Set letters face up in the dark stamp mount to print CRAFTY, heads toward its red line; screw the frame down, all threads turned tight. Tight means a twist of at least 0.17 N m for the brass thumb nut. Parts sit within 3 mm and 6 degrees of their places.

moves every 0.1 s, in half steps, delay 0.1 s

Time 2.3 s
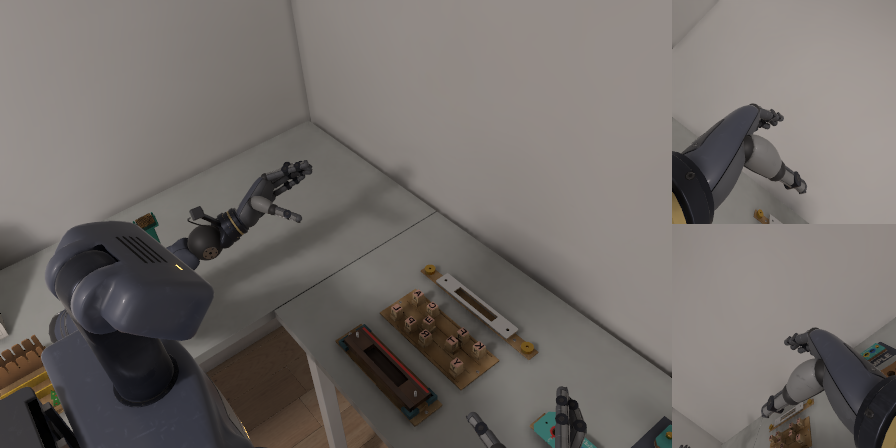C543 R541686356489496599598480510096t515488623i521606624m504606625r487607622l472604602e475742263 L462694489598492480485539409096t515512623i521394624m504394625r487393622l472396602e344732442

hold
R500496500 L500496500
R500488500e500488500 L500488500e500488500
R500476500e498474500 L500474500e500474500
R500464500e498462500 L500464500e500462500
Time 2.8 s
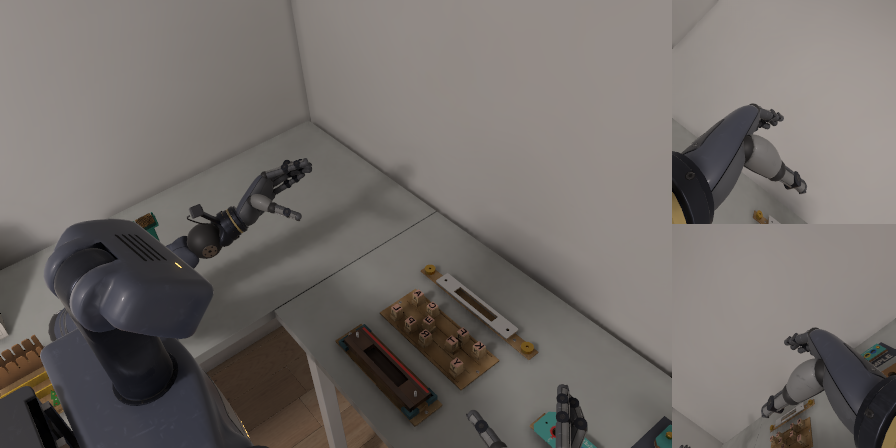C543 R541684356489496599598480510096t515488623i521606624m504606625r487607622l472604602e476741263 L462692489598492480485539409096t515512623i521394624m504394625r487393622l472396602e344731442

R500454500e504458499 L500454500e500458500
R500448500e508454500 L500448500e502458502
R500450500e506456499 L500450498e502460500
R500454500e502458500 L500456500e500460500
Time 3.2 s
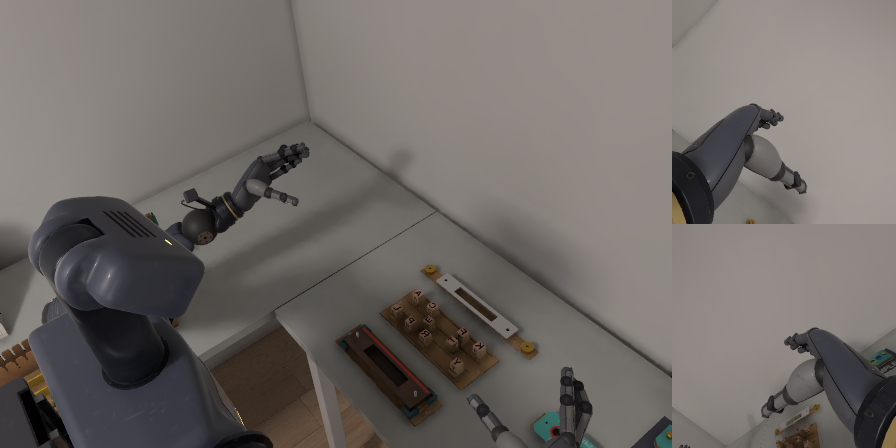C543 R541674356489497599598480510096t515488623i521606624m504606625r487607622l472604602e477732263 L462682489598492480485539409096t515512623i521394624m504394625r487393622l472396602e345723442

R500458500e500458500 L500458500e500458500
R498458500e498458500 L500458500e500458500
R500458500e498458500 L500458500e500458500
R500458500e498458500 L500458500e500458500
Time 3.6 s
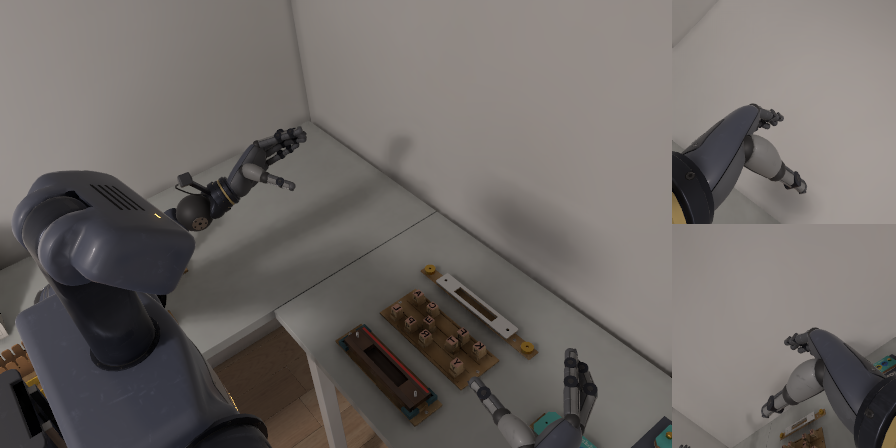C543 R541664356489497599598480510096t515488623i521606624m504606625r487607622l472604602e477723263 L462673489598492480485539409096t515512623i521394624m504394625r487393622l472396602e345714442

R500458500e498458500 L500458500e500458500
R500458500e500458500 L500458500e500458500
R500460500e498458500 L500460500e500458500
R500458500e500458500 L500458500e500458500
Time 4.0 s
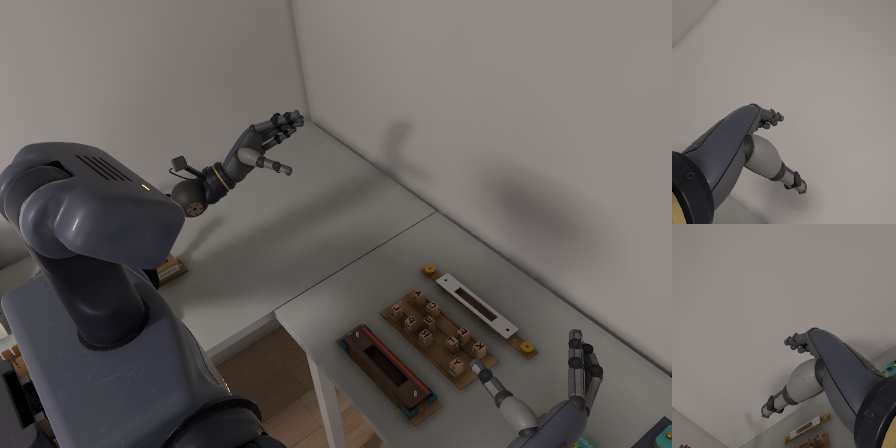C543 R541655356489497599598480510096t515488623i521606624m504606625r487607622l472604602e477714263 L462664489598492480485539409096t515512623i521394624m504394625r487393622l472396602e345704442

R500458500e500458500 L500458500e500458500
R500458500e500458500 L500458500e500458500
R500464500e494460499 L500464500e498456498
R500474500e488464501 L500476500e495460497
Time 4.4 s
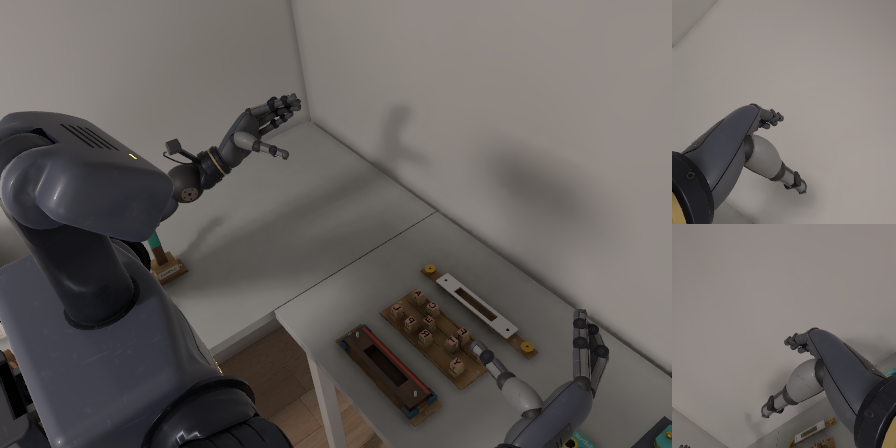C543 R541647356489497599598480510096t515488623i521606624m504606625r487607622l472604602e477705263 L462656489598492480485539409096t515512623i521394624m504394625r487393622l472396602e345695442

L498488500
hold
R500500500 L500500500
hold
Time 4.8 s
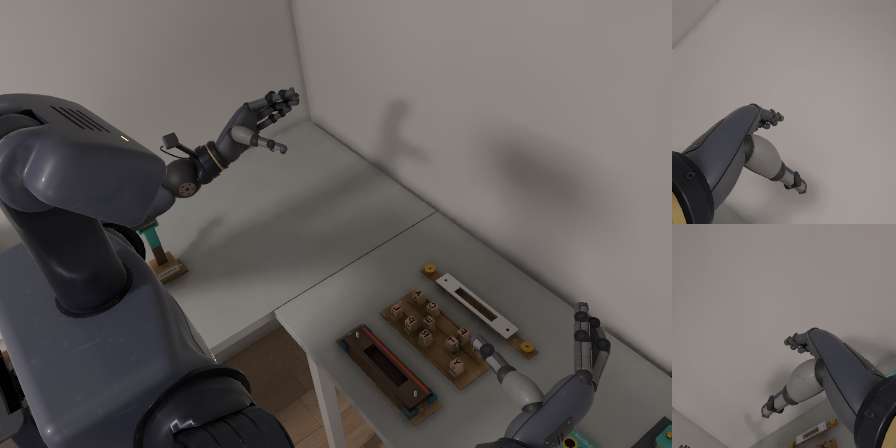C543 R541644356489496599598480510096t515488623i521606624m504606625r487607622l472604602e475700263 L462653489598492480485539409096t515512623i521394624m504394625r487393622l472396602e344690442

hold
hold
B500500493
B500500477
R502500498 L502498500 B500500458
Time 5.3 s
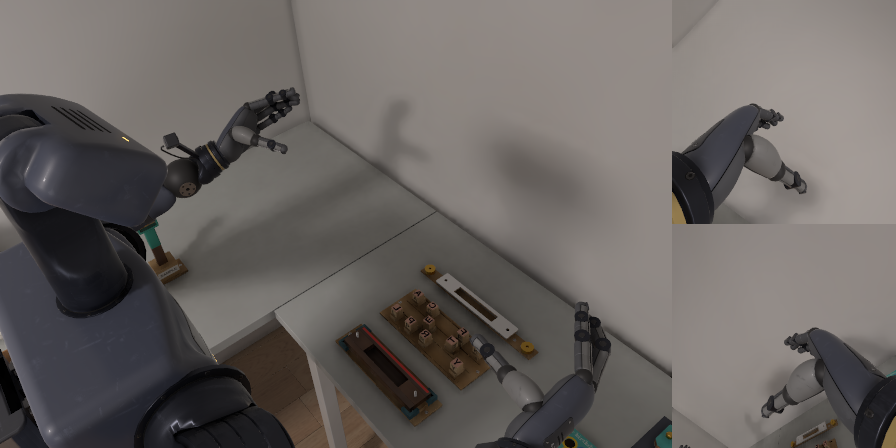C543 R541644356489496599598480510096t515488623i521606624m504606625r487607622l472604602e475700263 L462653489598492480485539409096t515512623i521394624m504394625r487393622l472396602e345690442

R501500496 L505498497 B500500446
B500500445
B500500454
B500500471
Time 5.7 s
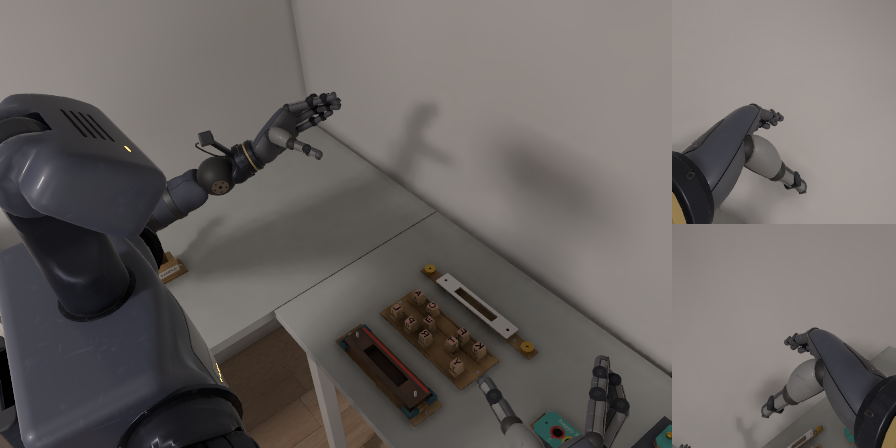C543 R540644338504497600598480496096t515488623i521606624m504606625r487607622l472604602e462700255 L482652480594492466472539413096t515512623i521394624m504394625r487393622l472396602e359691451

L496500503
R499498504 L495500505
L496500503
hold
